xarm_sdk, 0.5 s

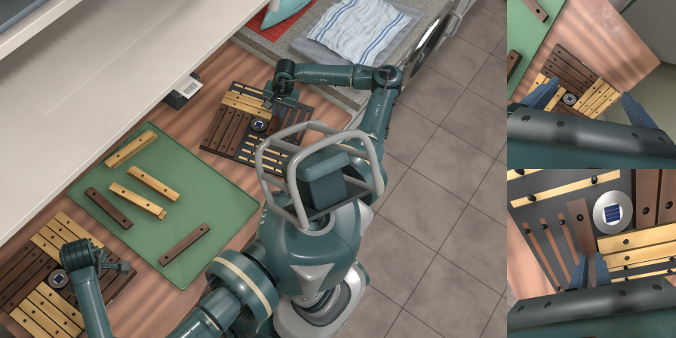R 424 -381 888, 1 -1 -100, 93 38 1, 14. L 319 433 1057, 0 0 -100, -53 85 0, 110. Base. Camera -206 563 2399, 31 -41 -86, -73 -68 6
right.set_servo_cartesian([424.2, -381.2, 888.0, 179.7, 0.5, 112.3])
right.set_gripper_position(105)
left.set_servo_cartesian([319.0, 433.1, 1057.0, 180.0, 0.0, -147.8])
left.set_gripper_position(850)
base.move(0.0, 0.0, 0.0)

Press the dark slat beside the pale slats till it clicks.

right.set_servo_cartesian([412.6, -326.7, 915.0, 179.8, -0.2, 109.7])
right.set_gripper_position(312)
left.set_servo_cartesian([321.1, 432.0, 1057.6, 179.8, 0.0, -147.8])
